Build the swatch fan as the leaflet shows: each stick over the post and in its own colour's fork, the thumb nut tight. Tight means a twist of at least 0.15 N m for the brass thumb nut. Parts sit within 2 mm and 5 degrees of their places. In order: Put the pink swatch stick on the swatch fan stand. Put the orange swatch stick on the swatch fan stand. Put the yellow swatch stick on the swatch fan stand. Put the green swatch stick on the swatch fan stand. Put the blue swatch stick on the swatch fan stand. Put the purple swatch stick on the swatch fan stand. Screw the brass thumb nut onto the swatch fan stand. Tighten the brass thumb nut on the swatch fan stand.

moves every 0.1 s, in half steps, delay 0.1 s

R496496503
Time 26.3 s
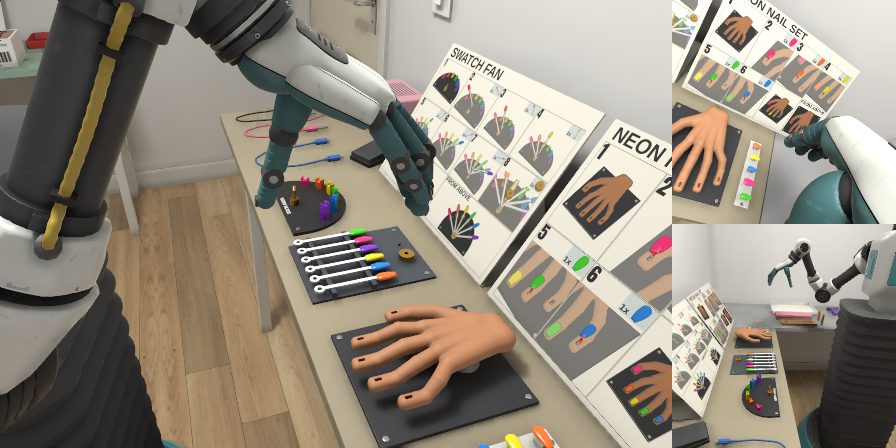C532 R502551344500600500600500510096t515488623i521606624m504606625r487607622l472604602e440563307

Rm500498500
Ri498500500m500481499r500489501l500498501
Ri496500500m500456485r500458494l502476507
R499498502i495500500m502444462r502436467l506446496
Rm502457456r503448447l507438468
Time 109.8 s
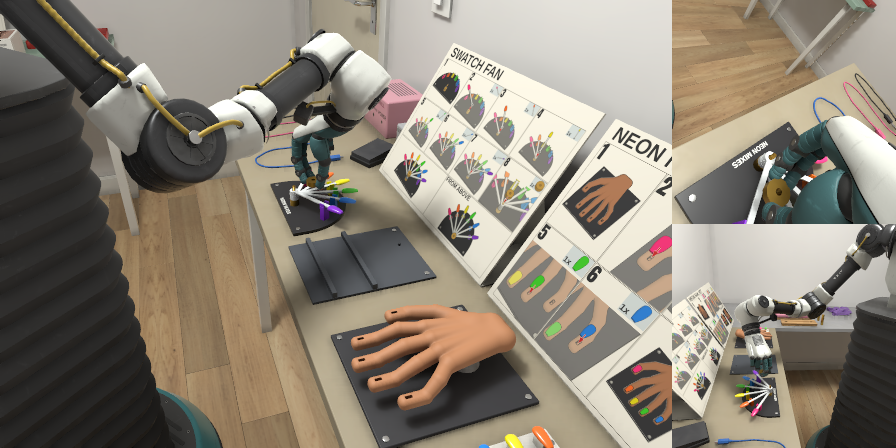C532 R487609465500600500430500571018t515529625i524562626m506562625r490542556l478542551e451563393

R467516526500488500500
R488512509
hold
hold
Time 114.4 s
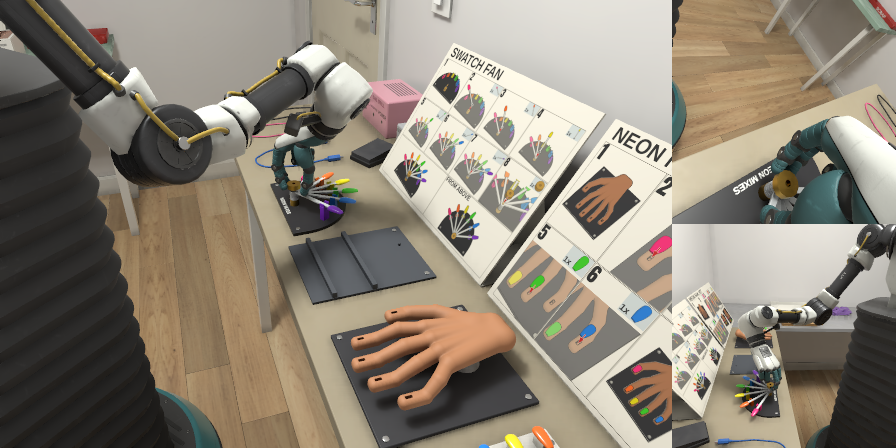C532 R482616469499600500423499563033t516525625i525573626m507575627r490541566l478539559e447565402

R456498538i498491498m500498499
R440496508i499496499m500501500
R459494475i500499500
R469496464
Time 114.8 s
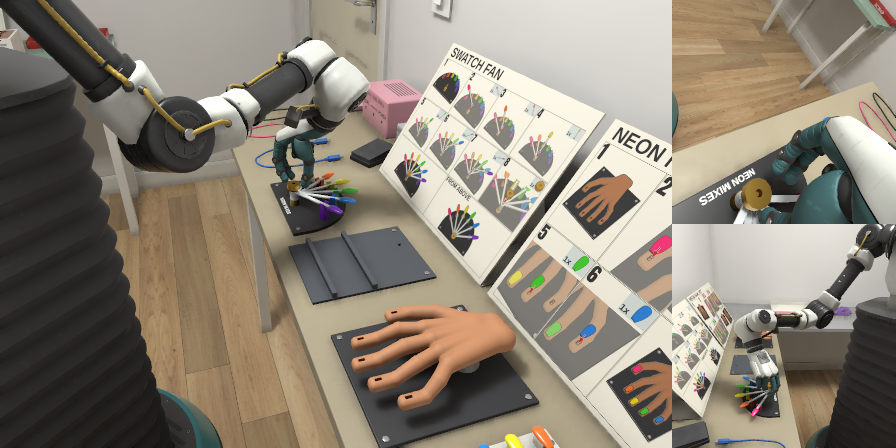C532 R479616476500600500423500564030t514523625i524568625m506568625r490541566l478539559e444566408

R465498465t507503500i500501500
R491498453t509507499
R526498444t507511499
R544498477t502504499
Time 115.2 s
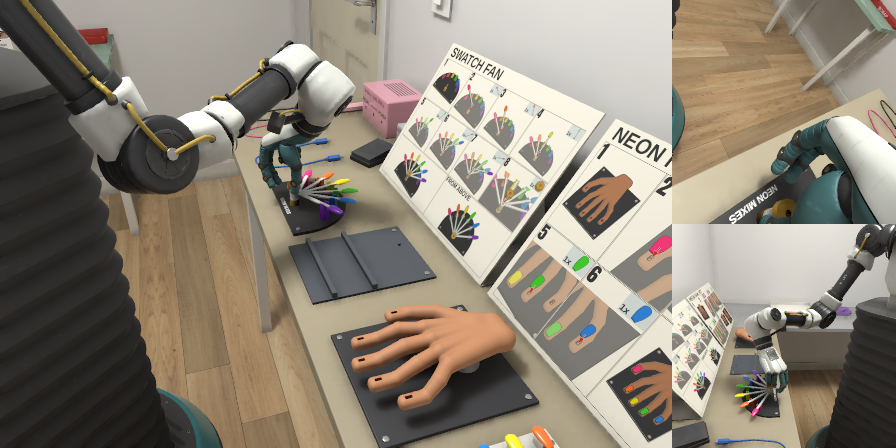C532 R475616469500600500423500564033t515522625i524569625m506569625r490541566l478539559e441568398

R540498527t499500500
R544496553
R548496552t498499500m499492498
R506498548m500492498
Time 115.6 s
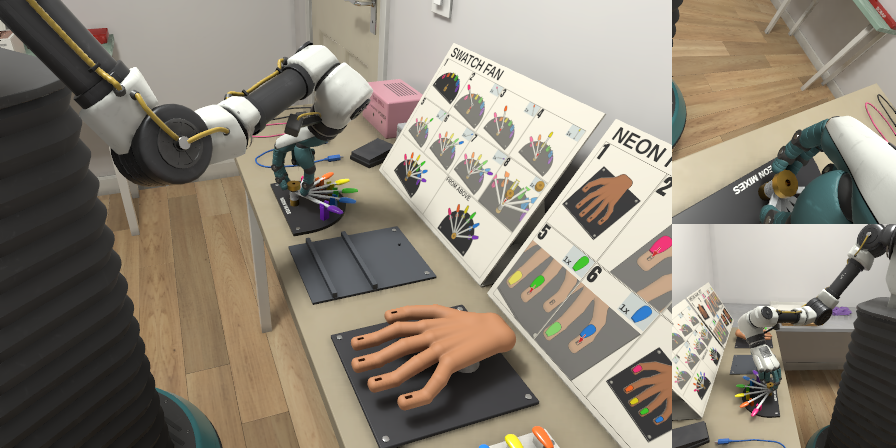C532 R482616469499600500423499564034t516525624i525573626m507574626r490541566l478539559e447565402

R456498539i498491499m500498500
R441496510m500501500
R461494476i500499500m500502501
R468496462
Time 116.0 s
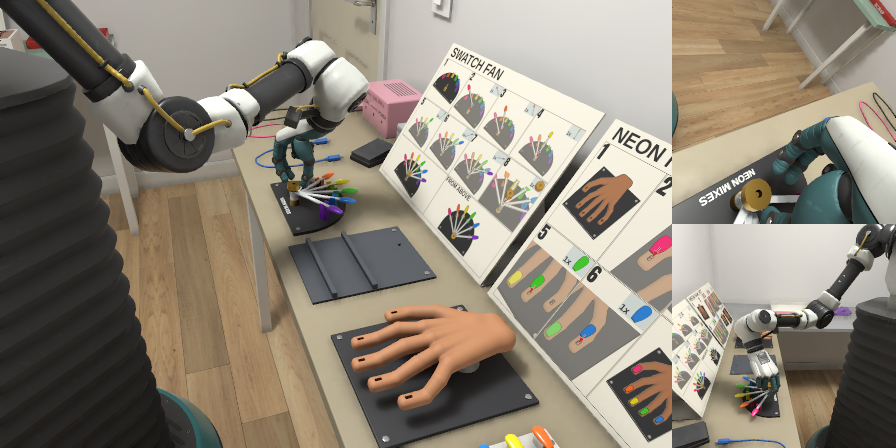C532 R479616477500600500423500564029t514524624i523569625m506568625r490541566l478539559e444566408

R464498463t507502500
R491498453t509507500i500501500
R526498444t507510500
R544496477t502504500
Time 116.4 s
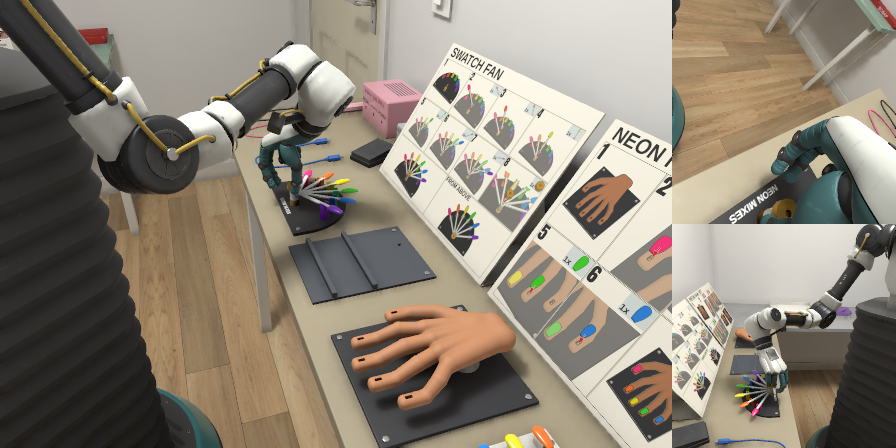C532 R475616469500600500423500564033t515522624i523569625m506570626r490541566l478539559e441568398

R539498525t499500500
R542496556m499497499
R546496555t498499500m498492498
R507498548m499492498
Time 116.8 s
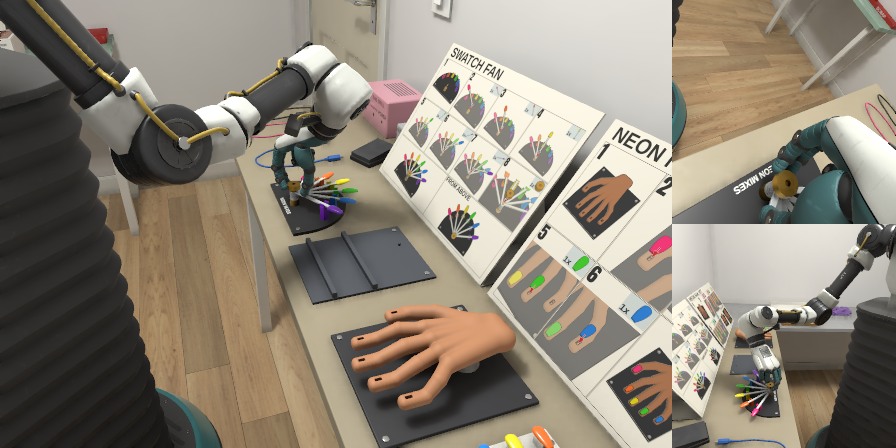C532 R482616469499600500423499564034t516525624i524573626m507575627r490541566l478539559e447565402

R456498539i499491499m500498499
R442498508i500496500m500501500
R459494475i500499500
R468496462i500501500
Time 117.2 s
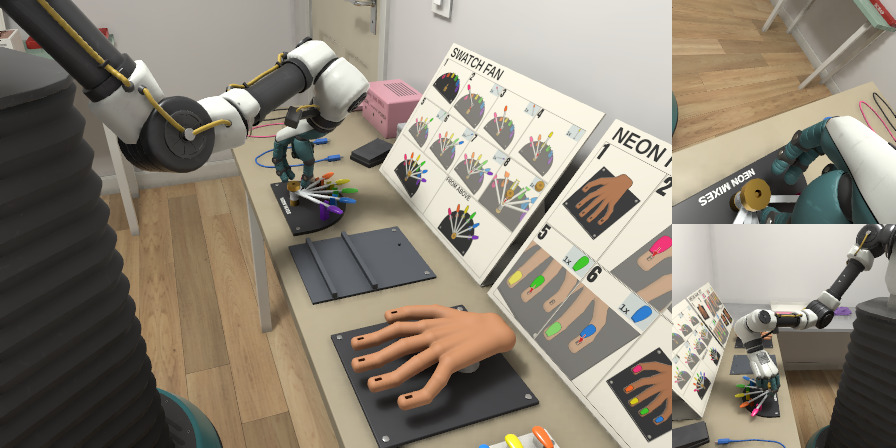C532 R479616477500600500423500564029t514524624i524568625m506568625r490541566l478539559e444566408

R460498471t507502500
R466498486t509507500
R479496497t507511499
Rt503509499
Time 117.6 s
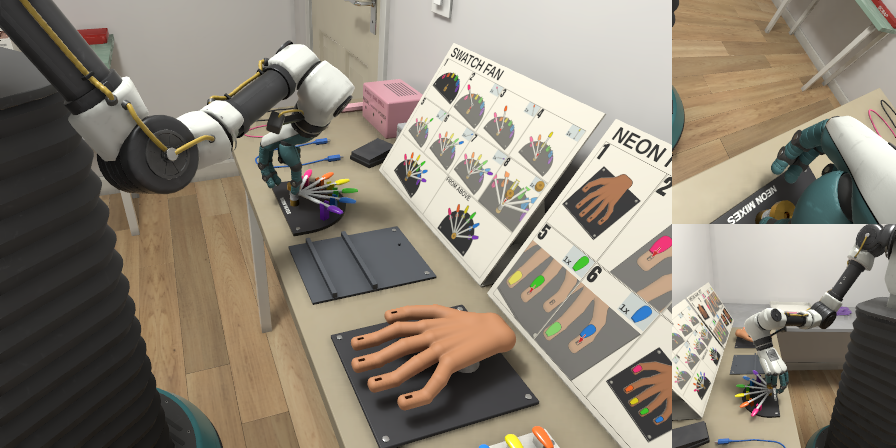C532 R473616471500600500423500564035t515519625i524569625m506569625r490541566l478539559e440569400

hold
Rt499500500
Rt498497500
Rt497497500
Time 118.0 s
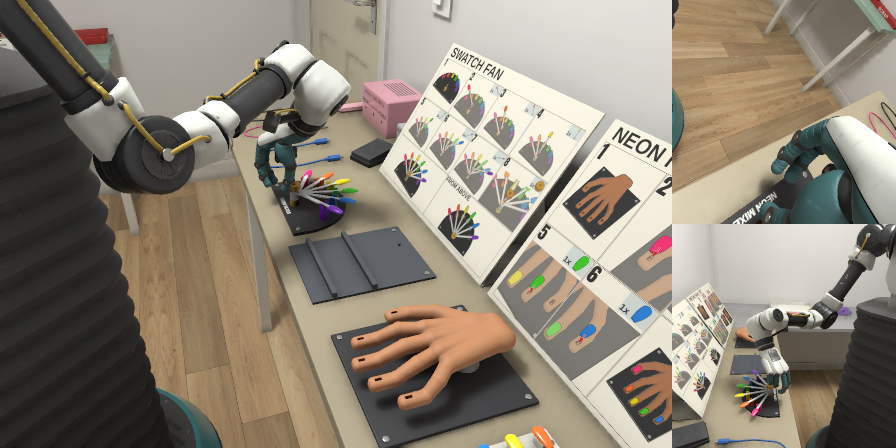C532 R473616471500600500423500564027t518528624i524569625m506569625r490541566l478539559e440569400

R500498498t497497500
Rt497497500
Rt497497501
Rt497497501
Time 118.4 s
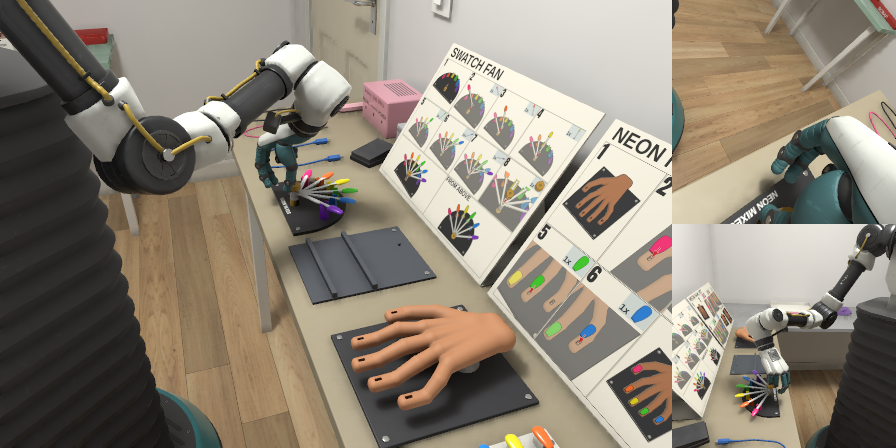C532 R473616471500600500423500564029t516525625i524569625m506569625r490541566l478539559e440569400

hold
Rt497497500
R513498485
R536498454
R547498458
R541498500t501501500
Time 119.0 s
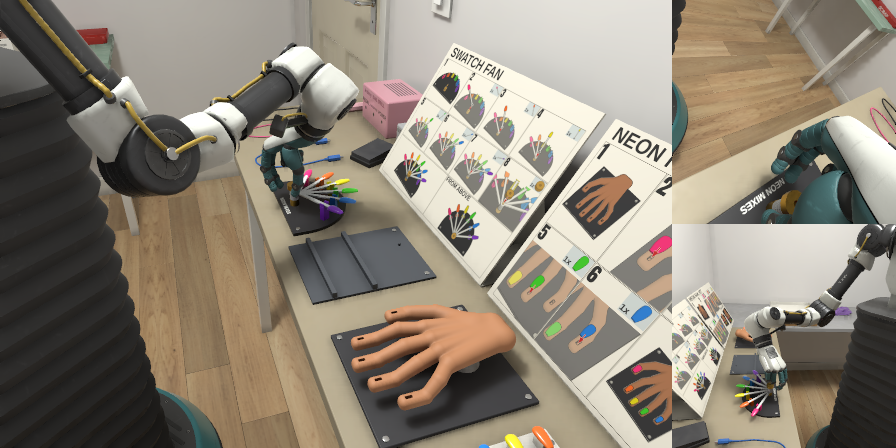C532 R477616465500600500423500564032t513523624i524569625m506570625r490541566l478539559e443568397

R538496544m500498500
R549496558m499493499
R529498551t501501500m498489498
R480498546i498491499
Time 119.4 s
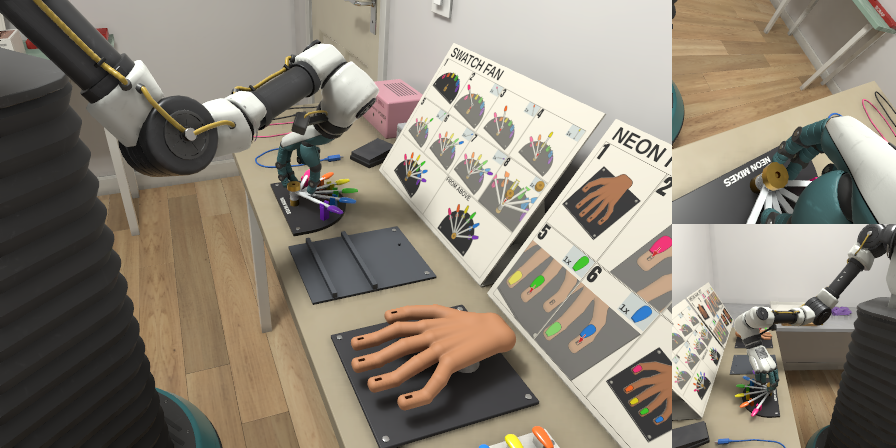C532 R485616472500600500423499564036t514524624i525578626m507571626r490541566l478539559e448564404

R445498526i498491499m500499500
R451494491i500498500m500501500
R465494467
R463496466m500501500
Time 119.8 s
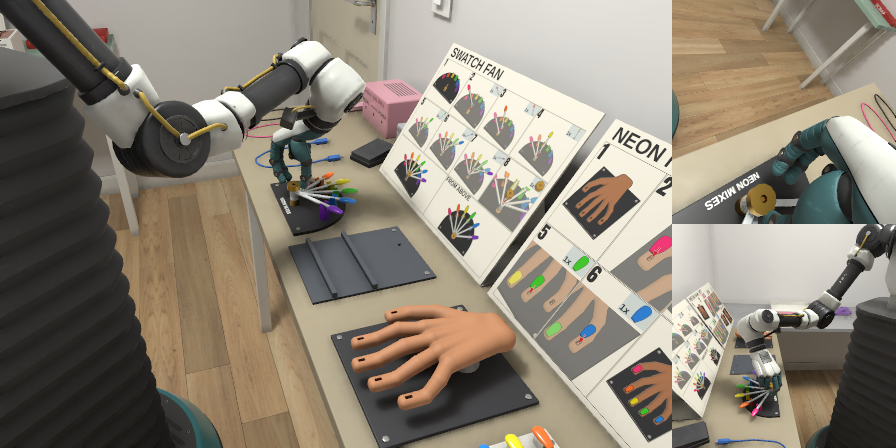C532 R479616474501600500423500564031t511522624i523568625m506568625r490541566l478539559e443566407

R474498461t506505500i500501500
R509498444t507509499
R539498458
R542496502t500501500
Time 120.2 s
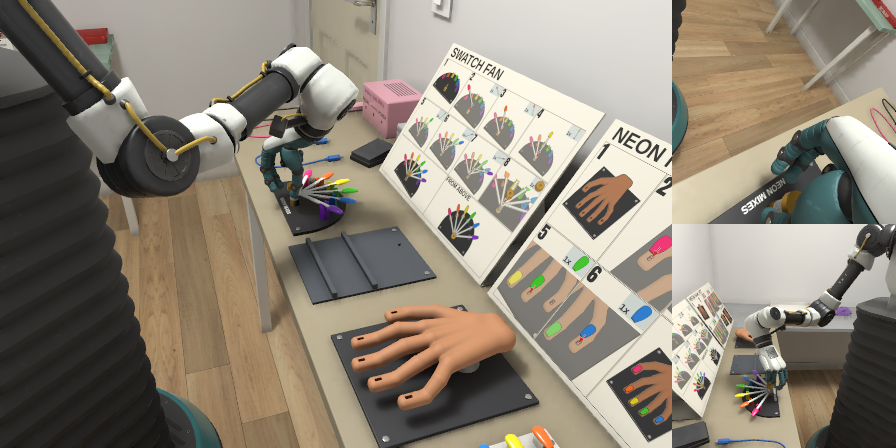C532 R477616465501600500423501564029t516525624i524569625m506569625r490541566l478539559e443568397

R540496544
R551496558
R531498550m498490498
R480498546i498492499
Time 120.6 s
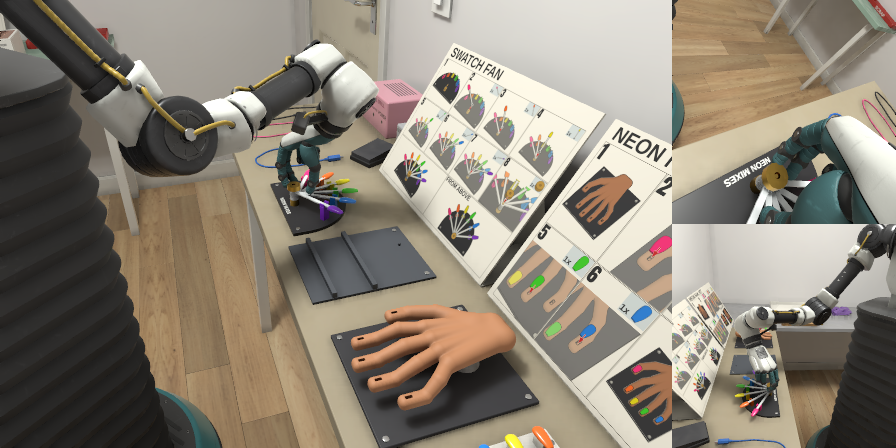C532 R485616472500600500423499564035t516525625i525578626m506571626r490541566l478539559e448564404

R444498524i499491499m500499500
R449496492i500498500
R468494469m501501500
R463498466i500502500
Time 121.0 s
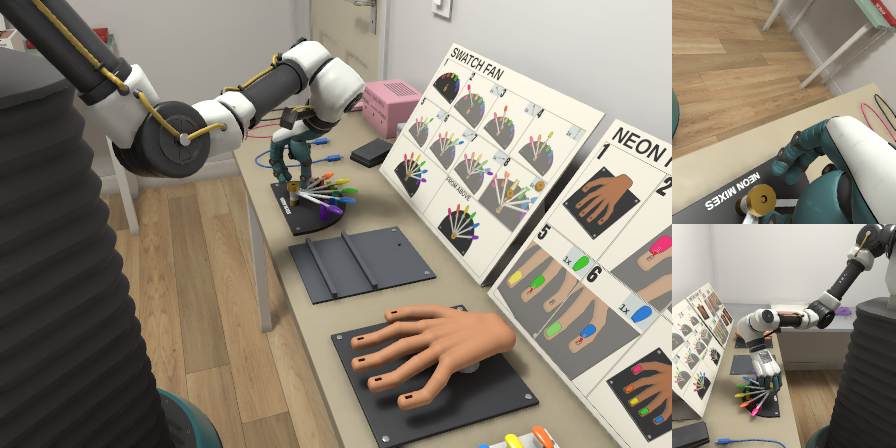C532 R478616474501600500423500564032t510522625i524568625m506568625r490541566l478539559e443566407

R474498461t506505499i500501500m500501500
R509498444t507509499
R539496458
R542498502t500501500
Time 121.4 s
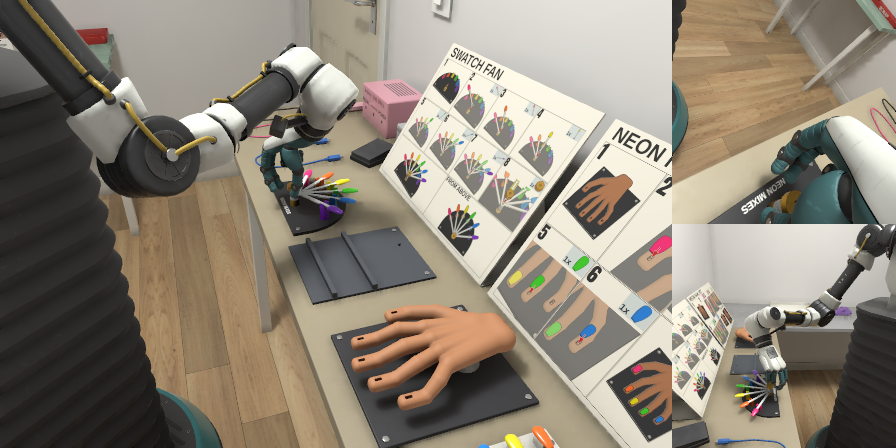C532 R477616465501600500423501564029t516525624i524569625m506569625r490541566l478539559e443568397

R538498544
R551496556m499494499
R531498550t499499500m498490498
R481498548i498492499
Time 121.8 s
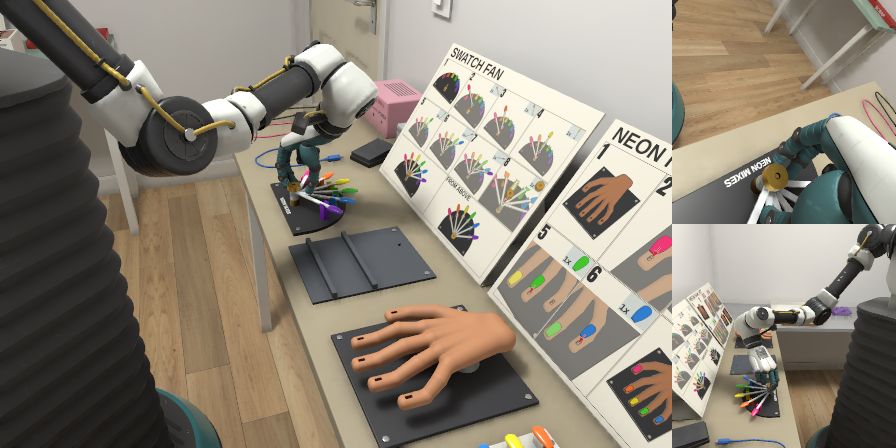C532 R484616471499600500423499564034t516525624i526578627m507571626r490541566l478539559e448564404

R445498526i498491498m500499499
R448496490i499498499m500501500
R467494467
R463498466i500502501m500501501
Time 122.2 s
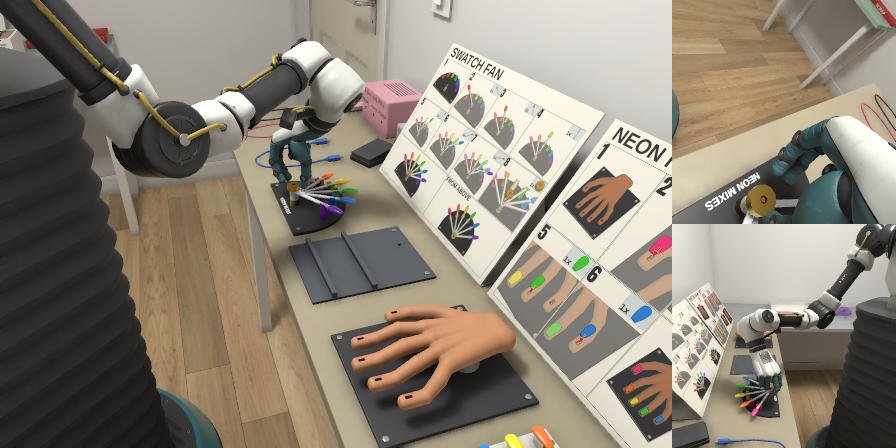C532 R478616475501600500423500564030t509523624i523568625m506568625r490541566l478539559e443566407

R476498459t510502501
R507498436t515507501
R534496453t513511500
R540498503t502503500
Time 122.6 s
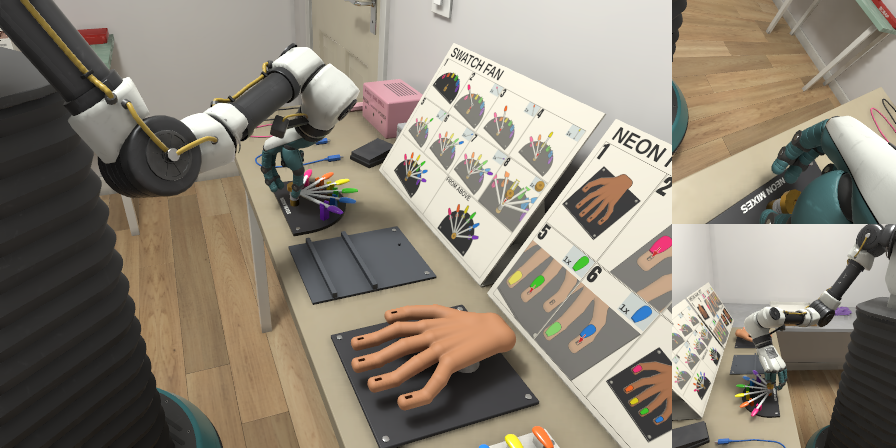C532 R477616465501600500423501564031t516524625i523570626m506569626r490541566l478539559e443568397

R538498546t498500500
R552496559t496498500
R533498552m498491498
R483498549i498492499m499493498
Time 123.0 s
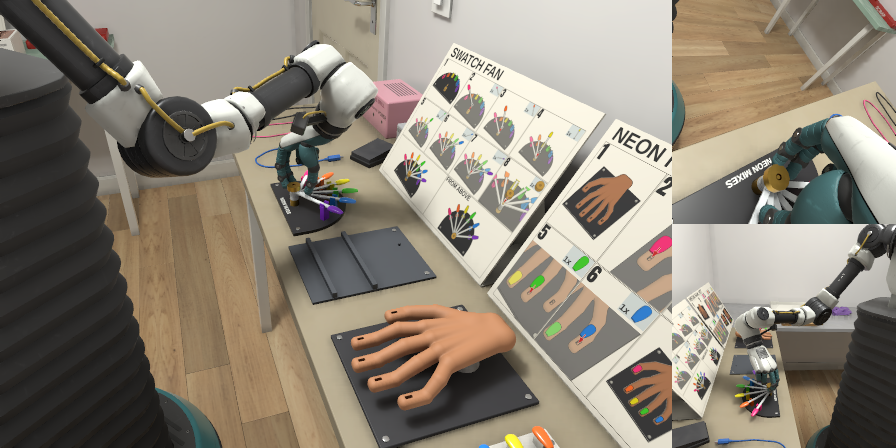C532 R484616471500600500423500564035t516525625i525578627m506571626r490541566l478539559e447564404

R446498525i499491498m500499499
R451494491i500498499
R465494467
R463498466
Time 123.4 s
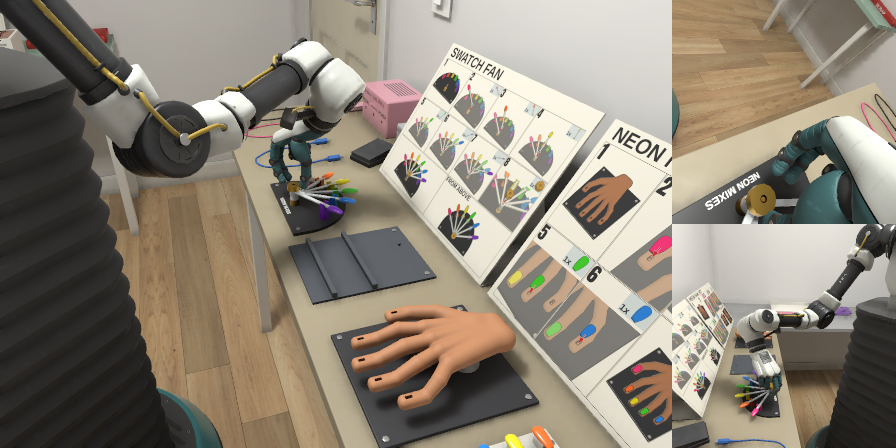C532 R478616475501600500423500564031t510522625i523568625m506569625r490541566l478539559e443566407

R476498477t507505500
R510498489t509509499
R535496500t506510499
Rt503507499
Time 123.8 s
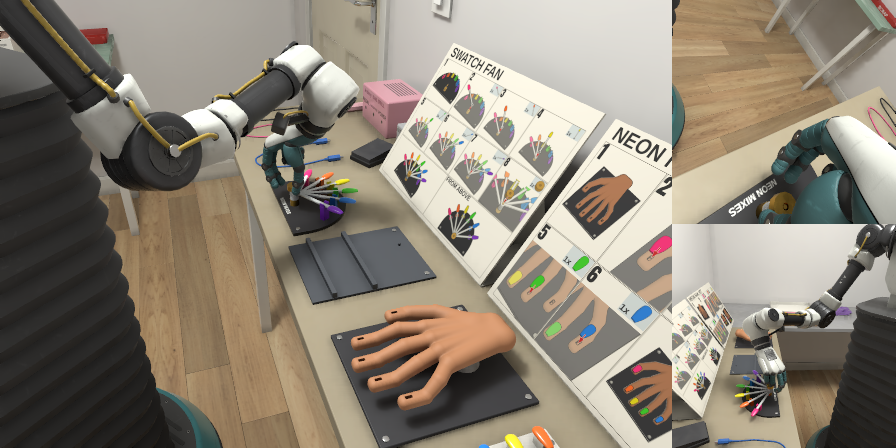C532 R477616470500600500423500564030t517524625i524569625m506569625r490541566l478539559e442568401

R509498502t499501500
Rt497498500
Rt497497500
hold
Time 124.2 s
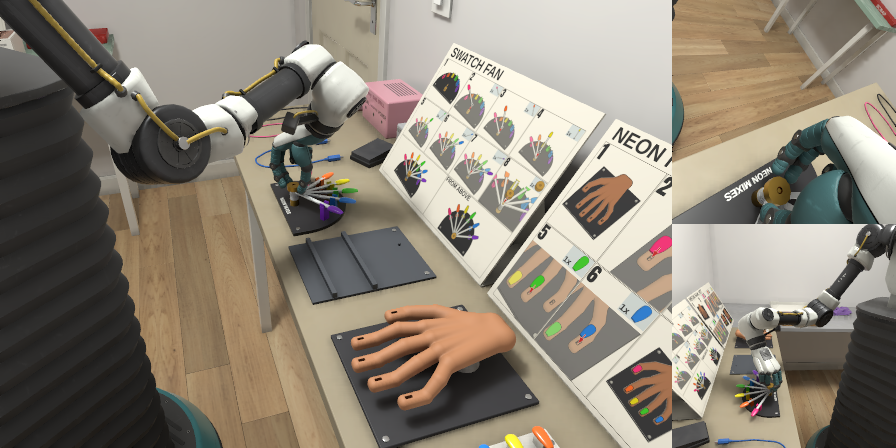C532 R480617471500600500423500564028t516526624i524569625m506569625r490541566l478539559e445566402

hold
hold
R496498499
hold
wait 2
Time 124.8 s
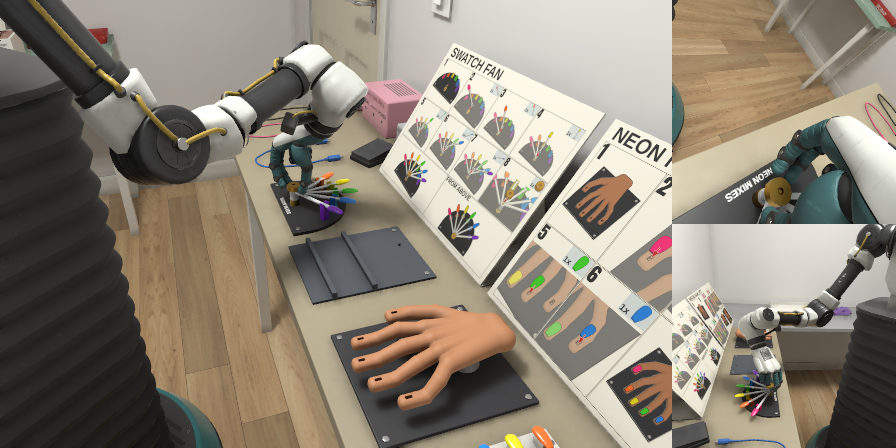C532 R479617471500600500423500564029t515524624i524569625m506569625r490541566l478539559e444566402

R498496500
R499496502t500504500i500497500m500496500
hold
Rt500504500
Rt500504500i500497500m500496500
Rt500499500i500497500m500496500
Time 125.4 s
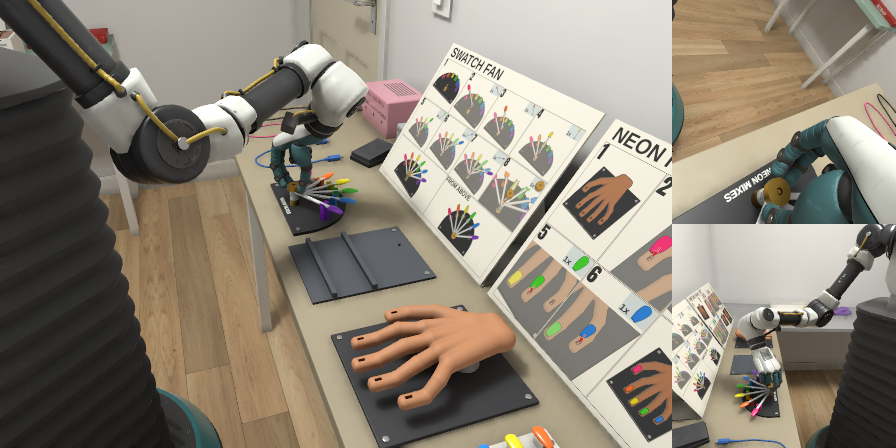C532 R480616471500600500423500564022t515528624i523565625m506565625r490541566l478539559e445566402

Ri500497500
Ri500496500m500501500
Rt501513497i499496499m500495498r500500499l501501499
R500498498t502526491i498490496m500489495r500500497l501501497
Rt503528491i498489496m499488495
R498496500500502500500t503523492i499490496r500500497
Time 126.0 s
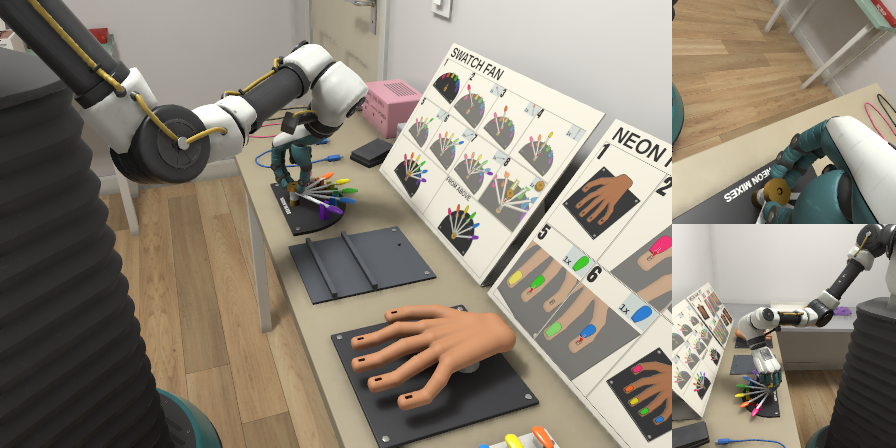C532 R480617471500600500423500564018t515530624i523563625m506563625r490541564l479540558e445566402

R498496500500516500500i499489496r500500497l501500498
R498496500500532500500t503526490i498488496m500486494l501501498
R498496500500542500500t504529488i497486495m500485493r500500497l500500498
R498496500500544500500t506532486i497485494m500483492r500500497l500500498
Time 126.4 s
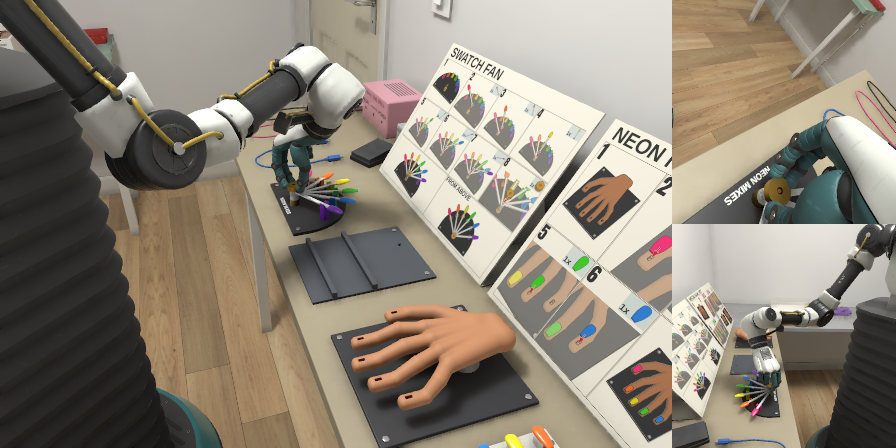C532 R480617471500600500432500574017t513531624i524562624m506563625r490541561l479540555e444567400

R498496500500544500500l500500498
R498496500500544500500t509532486r500501497l500501498
R498496500500544498500l500501498
R498496500500544498500
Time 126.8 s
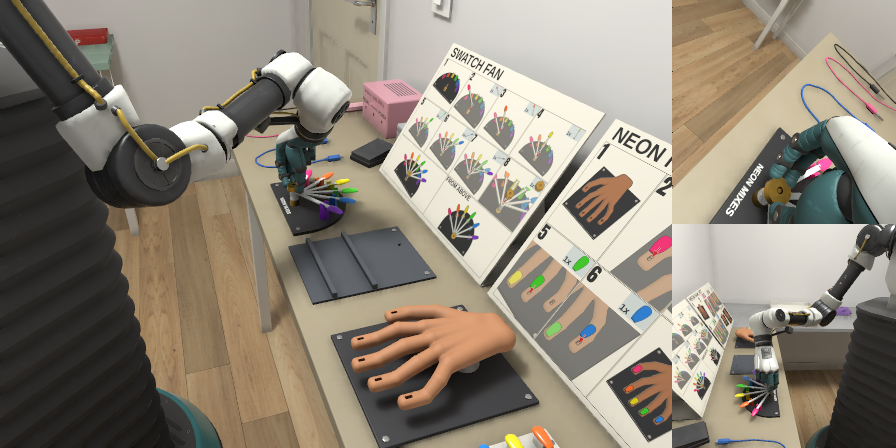C532 R480617471499600500457500590016t510531623i524562624m506563625r490541558l478541553e441569392

R498496500500544498500t511531487i497485495r500501498l500501499
R498496500500542500500
R500496500500532500500t512532486r500501499
R500498500500522500500
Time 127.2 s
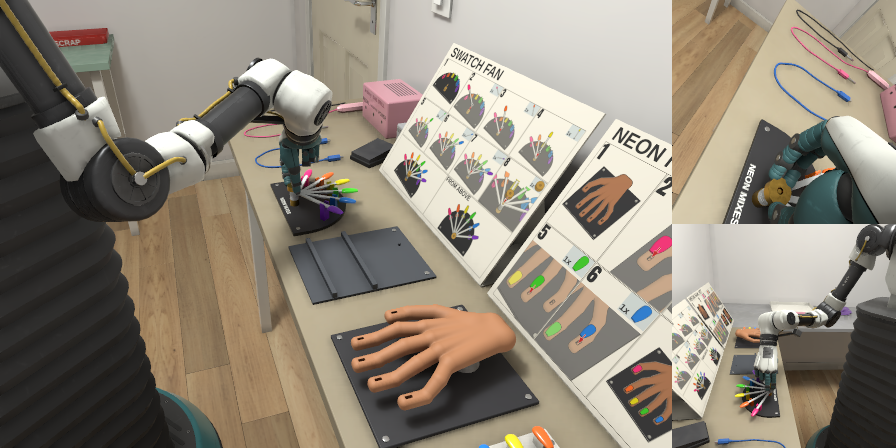C532 R479616471499600500484500599016t510531623i524561625m507563625r490542556l478542551e435571388

R498498500500516498500
R498498500500516498500t513532486i497485494r500501499
R498496500500516500500
R500496500500514500500
